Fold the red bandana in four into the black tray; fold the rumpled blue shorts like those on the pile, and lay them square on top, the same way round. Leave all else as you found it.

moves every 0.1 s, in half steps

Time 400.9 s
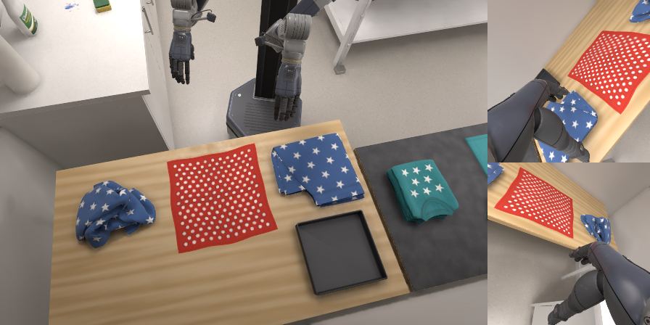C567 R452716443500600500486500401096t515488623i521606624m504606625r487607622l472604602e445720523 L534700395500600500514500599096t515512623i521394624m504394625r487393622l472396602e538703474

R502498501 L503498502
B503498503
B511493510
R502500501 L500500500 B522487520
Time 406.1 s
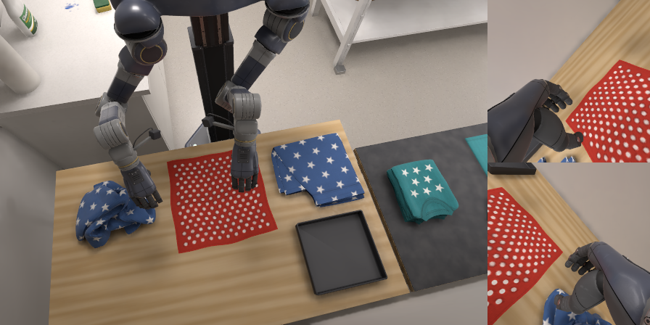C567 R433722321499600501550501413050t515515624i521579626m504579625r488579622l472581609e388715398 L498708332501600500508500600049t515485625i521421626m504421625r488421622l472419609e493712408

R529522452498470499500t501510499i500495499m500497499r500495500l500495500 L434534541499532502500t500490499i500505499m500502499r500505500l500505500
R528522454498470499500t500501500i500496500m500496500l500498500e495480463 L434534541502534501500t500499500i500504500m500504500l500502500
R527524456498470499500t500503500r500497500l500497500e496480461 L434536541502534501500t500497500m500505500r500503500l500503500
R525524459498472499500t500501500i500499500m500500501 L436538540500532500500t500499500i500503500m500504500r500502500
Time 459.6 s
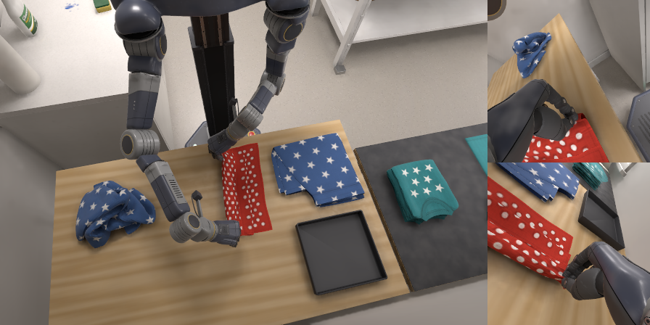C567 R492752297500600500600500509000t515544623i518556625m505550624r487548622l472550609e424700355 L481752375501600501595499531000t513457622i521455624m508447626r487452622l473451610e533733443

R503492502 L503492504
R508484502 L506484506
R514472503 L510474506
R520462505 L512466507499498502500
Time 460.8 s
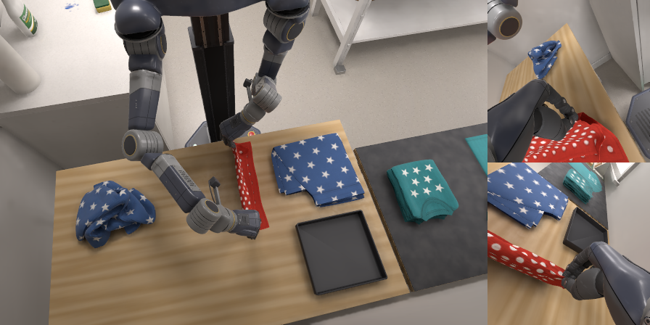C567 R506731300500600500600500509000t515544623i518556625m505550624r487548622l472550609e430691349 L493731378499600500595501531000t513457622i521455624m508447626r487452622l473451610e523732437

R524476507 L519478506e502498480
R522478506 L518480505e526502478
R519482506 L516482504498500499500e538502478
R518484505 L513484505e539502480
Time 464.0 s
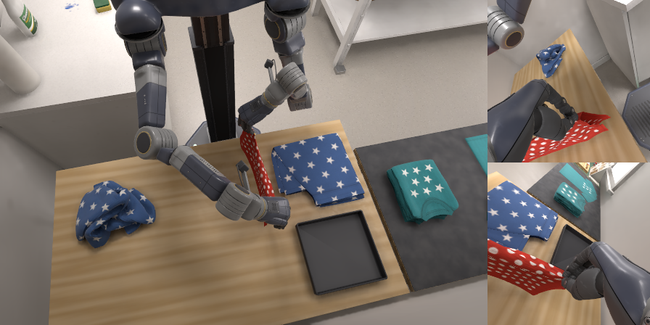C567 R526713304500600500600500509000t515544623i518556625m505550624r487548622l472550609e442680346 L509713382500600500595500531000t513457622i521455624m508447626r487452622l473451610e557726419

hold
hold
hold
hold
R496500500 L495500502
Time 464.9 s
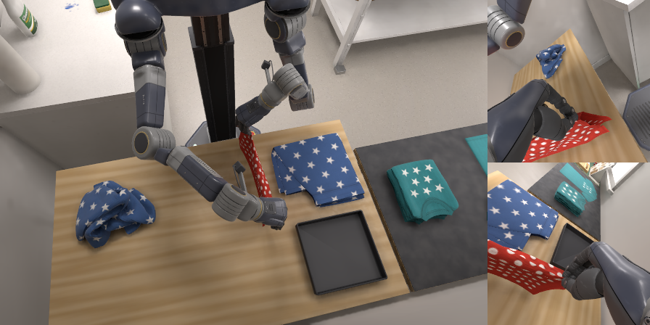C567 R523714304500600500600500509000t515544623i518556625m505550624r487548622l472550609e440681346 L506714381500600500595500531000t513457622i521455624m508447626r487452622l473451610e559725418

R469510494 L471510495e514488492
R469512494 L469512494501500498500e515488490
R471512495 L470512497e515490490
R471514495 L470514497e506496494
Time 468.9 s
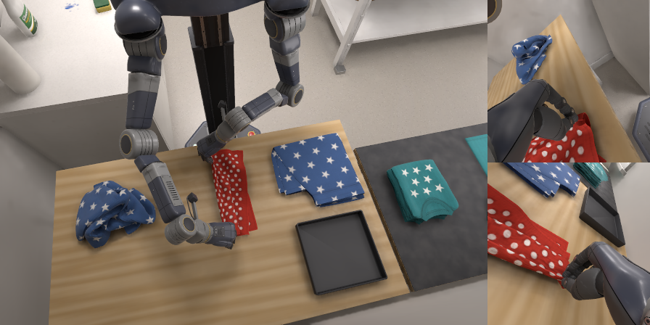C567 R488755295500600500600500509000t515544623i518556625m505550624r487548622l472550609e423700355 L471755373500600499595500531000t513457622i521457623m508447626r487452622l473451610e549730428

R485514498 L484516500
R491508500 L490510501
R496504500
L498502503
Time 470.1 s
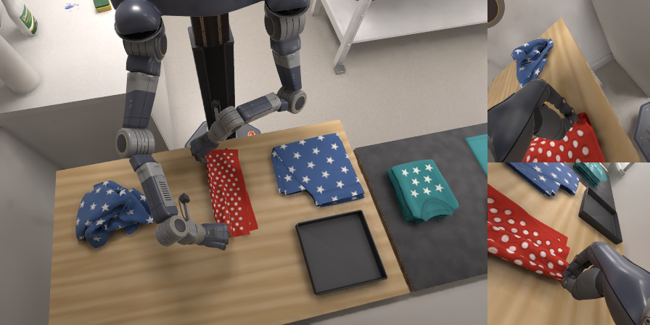C567 R482751294500600500600500509000t515544623i518556625m505550624r487548622l472550609e420699355 L465751372500600500595500531000t513457622i521457623m508447626r487452622l473451610e550728417

R480448495500500500500e481478489 L475450500
R477448496 L475450500
R475448495 L473450499
R477448496 L473450499
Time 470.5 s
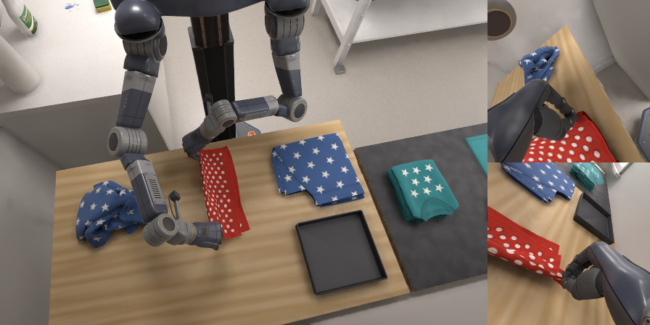C567 R478741293500600500600500509000t515544623i518556625m505550624r487548622l472550609e415696354 L460742371500600500595500531000t513457622i521457623m508447626r487452622l473451610e548723405

R475450495 L473452499e485468446
R475450495 L473452499
R473450494 L473452499
R473452494 L470454499
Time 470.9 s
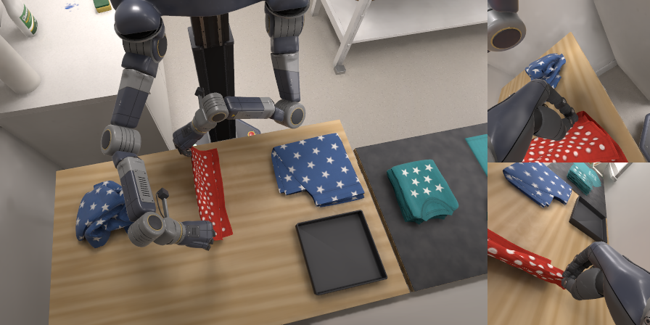C567 R471730291500600500600500509000t515544623i518556625m505550624r487548622l472550609e412692353 L454730369500600500595500531000t513457622i521457623m508447626r487452622l473451610e544716394

R472454496 L469454499
R469452494 L469454499
R467454493 L467456498
R469456494 L465458497
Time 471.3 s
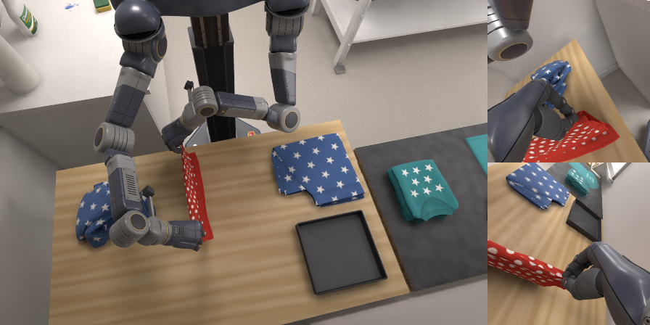C567 R464721290500600500600500509000t515544623i518556625m505550624r487548622l472550609e409688352 L447721367500600500595499531000t513457622i521457623m508447626r487452622l473451610e537710386

R467458493 L464458498
R464458494 L463458497
R463460493e485468494 L461462496
R467464493 L464466498
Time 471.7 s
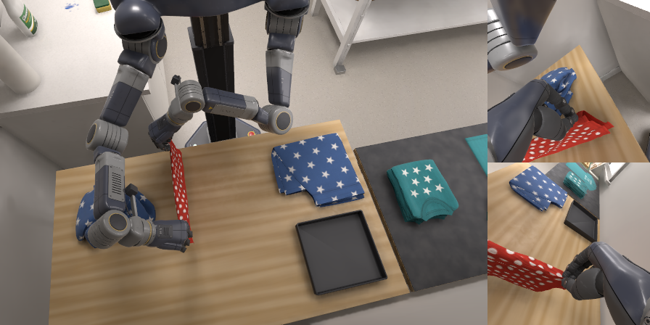C567 R457712288500600500600500509000t515544623i518556625m505550624r487548622l472550609e406682351 L439713366501600500595499531000t513457622i521457623m508447626r487452622l473451610e529702380

R497484501 L494484506
R532506509 L528506511
R550520512 L547520515
R550524512 L548526516
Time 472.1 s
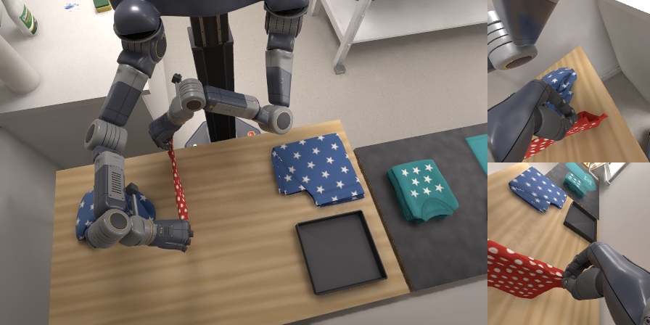C567 R460713289500600500600500509000t515544623i518556625m505550624r487548622l472550609e407683350 L442713366500600500595500531000t513457622i521457623m508447626r487451622l473451610e531704381

R546528512 L544530516
R543530513 L542532515e541528525
R543530513 L542532515
R544532511 L542532515
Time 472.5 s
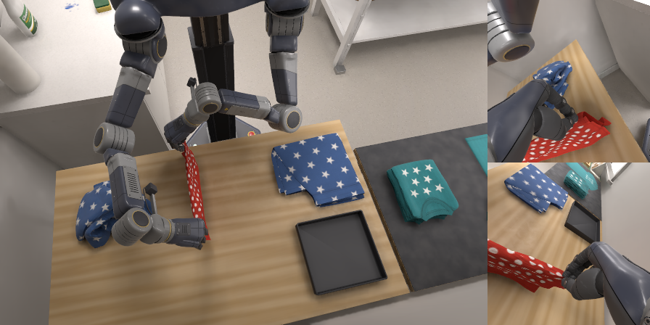C567 R469719291500600500600500509000t515544623i518556625m505550624r487548622l472550609e410688351 L451720369500600500595500531000t513457622i521457623m508447626r487452622l473451610e540711387

R544534511 L542532515
R544534511 L541534514
R542534510e519510499 L541534514
R542534512 L540536515
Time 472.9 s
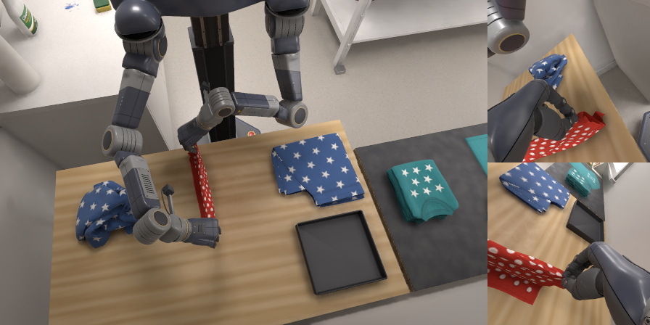C567 R478727293500600500600500509000t515544623i518556625m505550624r487548622l472550609e414691351 L460727370500600500595500531000t513457622i521457623m508447626r487451622l473451610e547718397

R542534512 L538536514
R542534510 L539536513
R542536510 L539536513
R540536511 L540536515
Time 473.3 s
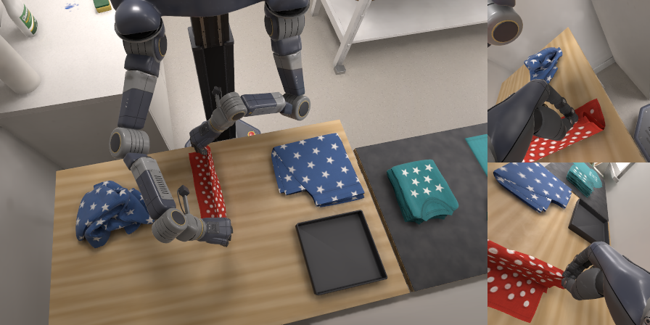C567 R485734295500600500600500509000t515544623i518556625m505550624r487548622l472550609e419694352 L468734372500600500595500531000t513457622i521457623m508447626r487452622l473451610e552724410

R540534511 L540536515
R540534511 L539536513
R540534511 L539536513
R541536509 L538536514
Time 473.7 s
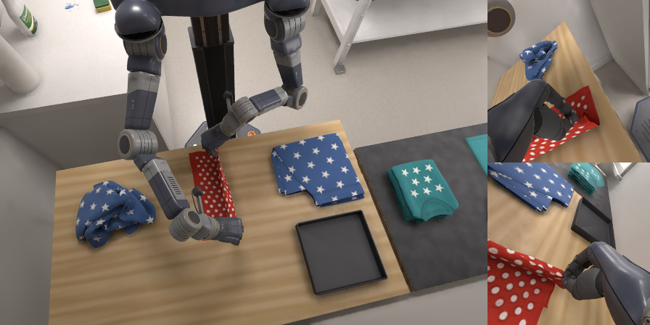C567 R495743297500600500600500509000t515544623i518556625m505550624r487548622l472550609e424697353 L477743374500600500595500531000t513457622i521457623m508447626r487452622l473451610e551730426

R541536509 L538536514
R540534511 L539536513
R538530510 L537530512
R538526510 L534526512
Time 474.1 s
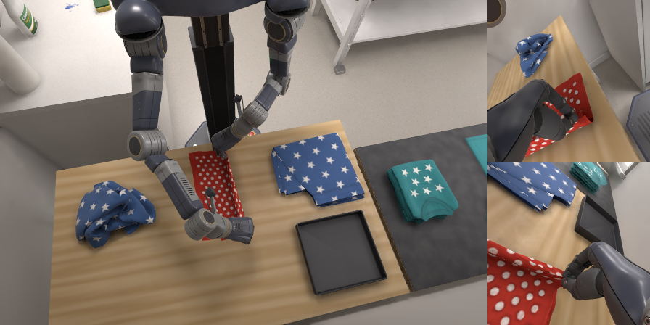C567 R503750299500600500600500509000t515544623i518556625m505550624r487548622l472550609e430698353 L486750376500600500595500531000t513457622i521457623m508447626r487452622l473451610e535733446

R540524511e531496497 L538526514
R544524511e533494498 L544526516
R545518509 L544522516
R541514509 L541516514
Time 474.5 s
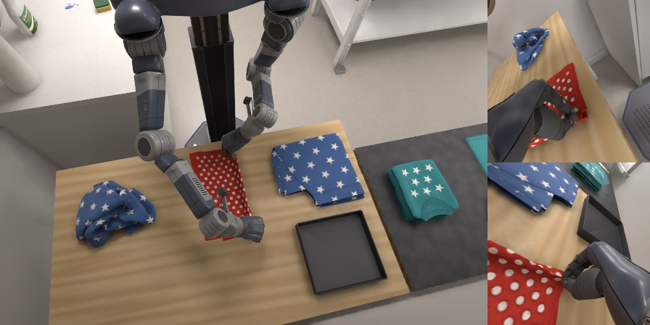C567 R513756301500600501600500509000t515544623i518556625m505550624r487548622l472550609e437698353 L494756379500600500595500531000t513457622i521457623m508447626r487452622l473451610e518730455

R530508508 L533510511
R519504506 L522508510
R510500503 L509504508
hold
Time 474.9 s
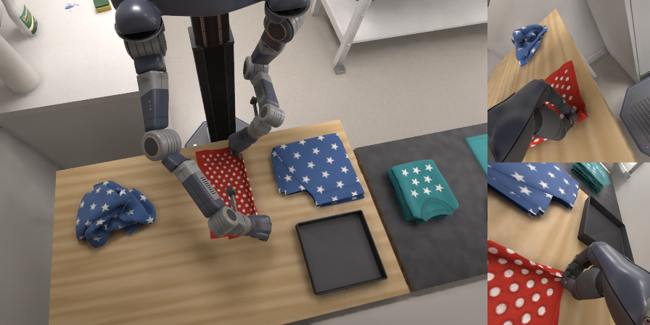C567 R517758302500600500600500509000t515544623i518556625m505550624r487548622l472550609e441698354 L499757380500600500595500531000t513457622i521457623m508447626r487452622l473451610e516729456

hold
R500496500m500490495 L503500504
R502496501t505530483i501483492m500494496r500503500l500503501 Lt506474487i498512494m497512494r500498500l499497500
R502496501t502508495i501497497m499505499r500508500l499511502 L504500505t504494497i500492502m496499498r500492500l498489501
R502496501t500486501i502510501m498516501r500518500l500518501 Lt503514502i501478503m497486500r500482500l499483501
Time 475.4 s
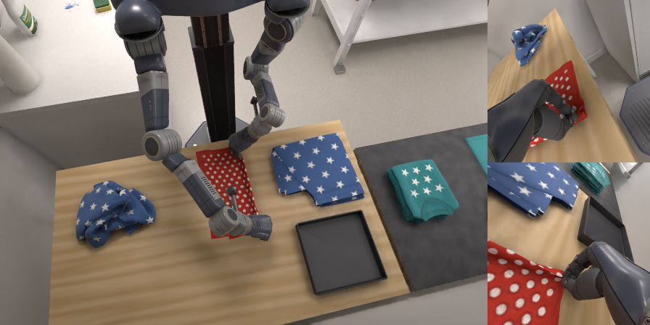C567 R518758302500600500600500509000t515544623i518557624m505551624r487551622l472554610e441698354 L500757380500600500595500531000t512456621i521455624m506446626r487448622l472447610e516729456

R502496501t500479502i503513501m499519502r500515500l499516500 L503498504t503520503i501478502m498485499r500482499l501481500
R503496502t498478502i502513501m499515501r500509499l501510499 L503498502t503521503i500482500m499487499r501487499l501488499
Rt499489501i501506500m499507500r500507500l501506499 L505498503t500510501i499491499l501494499
R503498504t500497500m500502500l501503499 Li499496500m500498500
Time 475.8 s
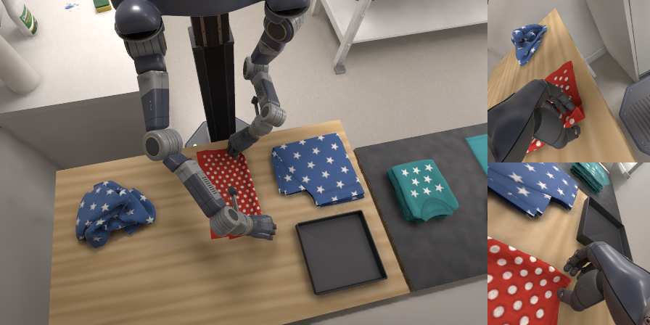C567 R519757302500600500600500509033t515523624i521570625m504570625r487567621l472571610e442697353 L501757380500600500595500531031t515476624i521432625m504430625r488430621l472429610e516729456

L501500503
Rt500501500
hold
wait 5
R499490502 L499492502
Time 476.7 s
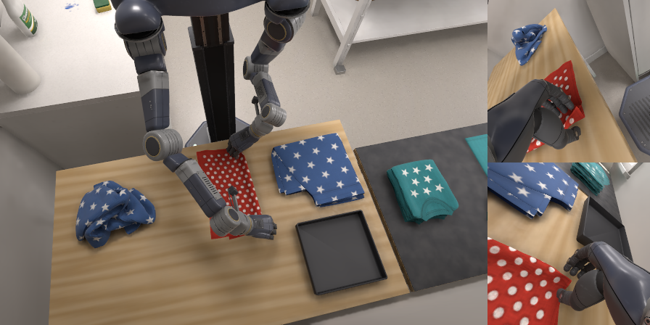C567 R519757302500600500600500509032t515523624i521570625m504570625r487570622l472573609e442697353 L501757380500600500595500531032t515477624i521430626m504430625r488430621l472428609e516729456

R496482503 L497484501
R495472502 L496474500
R490466501 L489466499
R478464499 L477464496
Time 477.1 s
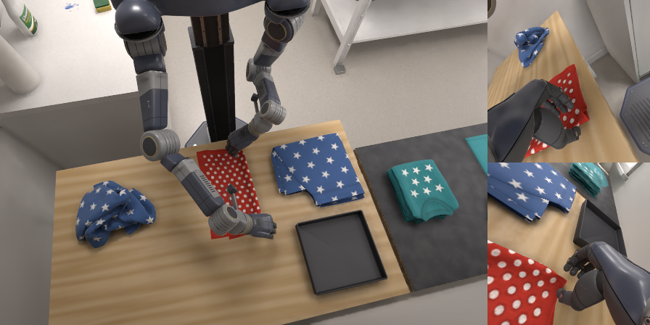C567 R518752302500600500600500509032t515523624i521570625m504570625r487570622l472573609e440697353 L500752380500600500595500531032t515477624i521430626m504430625r488430621l472428609e520730454

R467468498 L465468492
R456478493 L453478490
R449488492 L448488491
R447494493e464498498 L445494492e590502445
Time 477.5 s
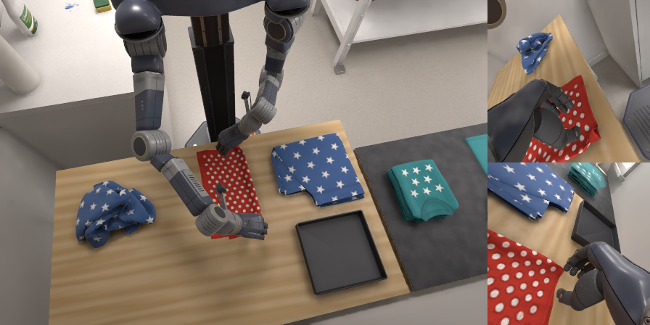C567 R509747301500600500600500509032t515523624i521570625m504570625r487570622l472573609e433697353 L490747378501600500595499531032t515477624i521430626m504430625r488429621l472428609e534733446

R448494491 L447496493e596494428
R446494490 L447496493e576488421
R445496492 L444496489e545484424
R446498490 L444498489e522484432
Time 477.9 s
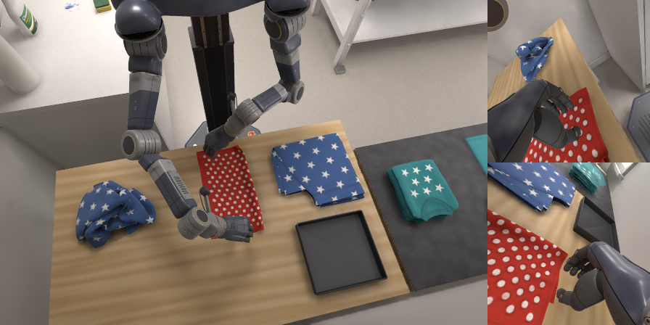C567 R497746298500600500600500509032t515523624i521570625m504570625r487570622l472573609e425698353 L478746375501600501595499530032t515477624i521430626m504430625r488429621l472428609e550730429

R447502493 L443502491e509486439
R447508493 L446508490
R448514494 L449514492
R456516493 L457516494
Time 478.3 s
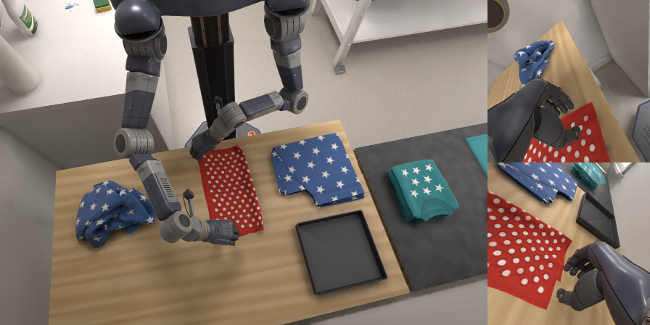C567 R485748296501600500600499509032t515523624i521570625m504570625r487570622l472573609e419699355 L466748373501600501595499531032t515477624i521430626m504430625r488429621l472428609e551727417

R463516496 L466516495
R476510498 L474512497
R484506500 L483506497
R493502501 L493502501
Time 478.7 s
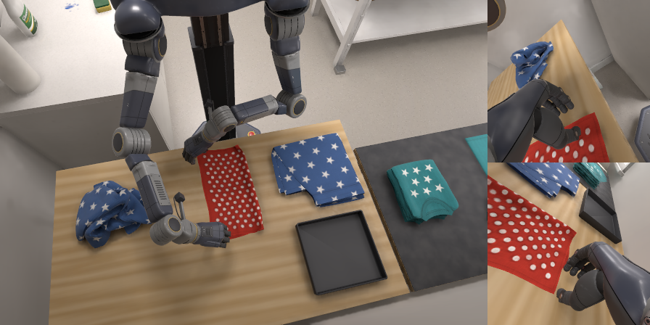C567 R479751295501600500600499509032t515523624i521570625m504570625r487570622l472573609e417700356 L460751372500600500595499531032t515477624i521430626m504430625r488429621l472428609e549726413

hold
R501498503
hold
R501500503 L501500503
R501502503 L500502504
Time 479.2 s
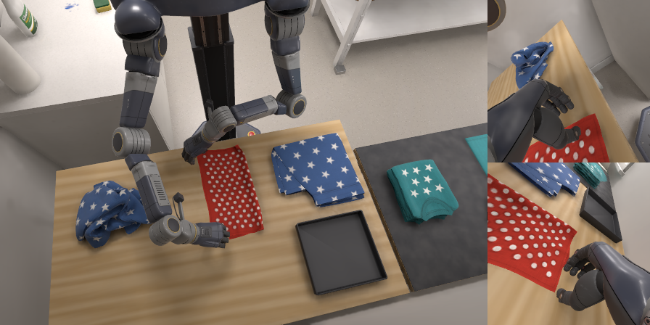C567 R479751295500600500600500509032t515523624i521570625m504570625r487570622l472573609e417700356 L460751372500600500595500531032t515477624i521430626m504430625r488429621l472428609e549726413

R500504504 L500506504
R499508506 L501510507
R496514507 L500514509
R496518507499500502500 L498518512
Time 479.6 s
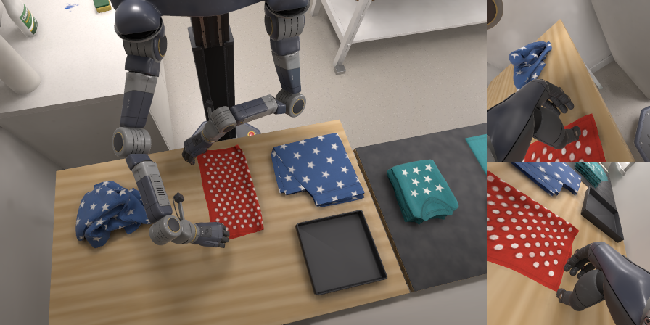C567 R478753295500600500600500509032t515523624i521570625m504570625r487570622l472573609e417701357 L460753373500600500595500531032t515477624i521430626m504430625r488429621l472428609e548727415

R496520507 L497520514
R496518507 L498518512
R497516505 L500516509
R499510506 L500512509497498501500
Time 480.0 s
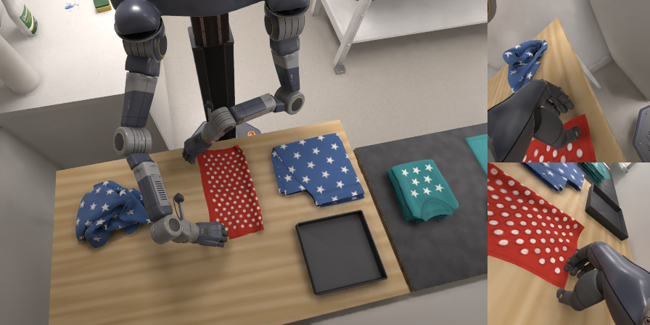C567 R477758296500600500600500509032t515523624i521570625m504570625r487570622l472573609e417703358 L459758375500600500595500531032t515477624i521430626m504430625r488429621l472428609e548728419

R500506504 L499508506
L500502504500500500500
hold
hold
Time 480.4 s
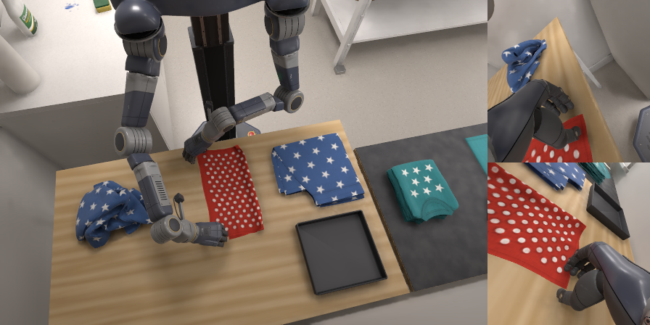C567 R477759296500600500600500509032t515523624i521570625m504570625r487570622l472573609e417703359 L459759375500600500595500531032t515477624i521430626m504430625r488429621l472428609e547729420

R501498503
L501500503
R501504503 L501504503
R501508503 L501508503
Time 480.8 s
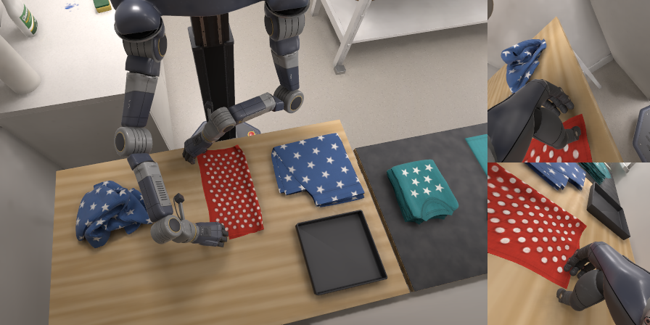C567 R477760297500600500600500509032t515523624i521570625m504570625r487570622l472573609e417703359 L459759376500600500595500531032t515477624i521430626m504430625r488429621l472428609e547729421

R501510503 L502508501
R501510503 L502506501
R501510503 L501504503
R501510503 L501504503
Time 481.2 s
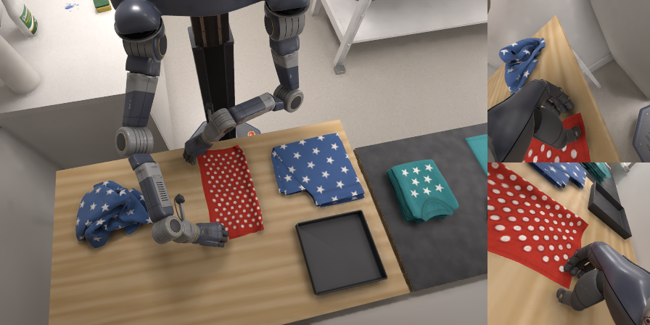C567 R477761296500600500600500509032t515523624i521570625m504570625r487570622l472573609e417704359 L459761376500600500595500531032t515477624i521430626m504430625r488429621l472428609e547729422

R499512502
R499512502502500501500
R499510502 L500502500
R499508502t500501500
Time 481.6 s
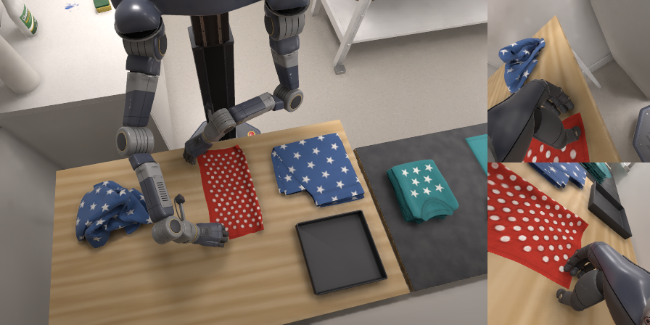C567 R477761296500600500600500509032t515523624i521570625m504569625r487570622l472573609e418703358 L459761376500600500595500531032t515477624i521430625m504430625r488429621l472428609e547729422

Ri500500501 L500504500t500499500
Rm499501501
hold
Rt500501500
Rt500501500 Lt501498500
Ri500502500 Li501499500
Rt500505500i500495500m500496500r500495500l500496500 Lt501496500i500504500m500504500r500504500l500504500
Rm500495500l500495500 Lt500495500i500505500m500505500l500505500
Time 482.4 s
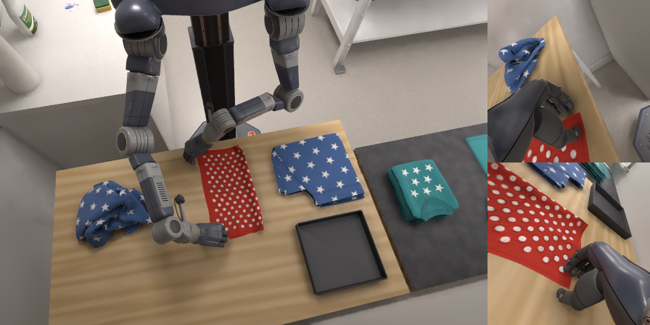C567 R477761296500600500600500509030t515524625i521569626m504568625r487569622l472572609e418703358 L459761376500600500595500531030t515476624i521431626m504431625r488430621l472429610e547729422

R498506503t500506500i500494500m500495500r500494500l500495500 Li500505500m500505500r500504500l500505500
Rt500506500i500494500m500495500r500494500l500495500 Lt500496500i500506500m500505500r500504500l500506500
Rt500505500i500494500m500495500r500494500l500495500 Lt500496500i500506500m500505500r500504500l500506500
Rt500506500i500494500m500495500r500494500l500495500 Lt500496500i500506500m500505500r500504500l500506500
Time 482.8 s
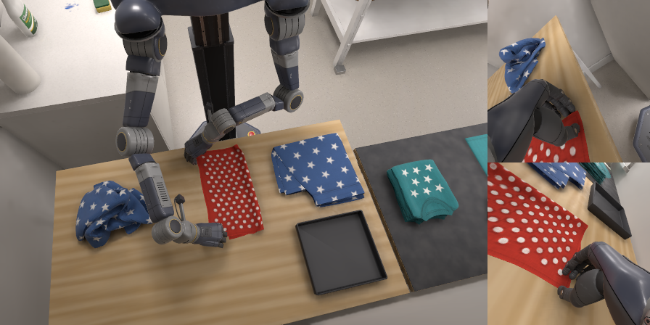C567 R477761296500600500600500509018t515529625i521561626m504562625r487561622l472565609e418703358 L458761375500600499595500531019t515471624i521437626m504438625r488436621l472437610e547729422

Rt500507500i500493500m500495500r500494500l500495500 Lt500496500i500507499m500505500r500504500l500506500
Rt500507499i500493499m500495500r500494500l500495500 Lt500496500i500508499m500505500r500504500l500506500
Rt500508499i500493499m500495500r500494500l501495500 Lt500495500i500507499m500505500r500504500l500506500
Rt500508499i500494499m500495500r500494500l501495500 Lt500495500i500505500m500505500r500504500l500506500
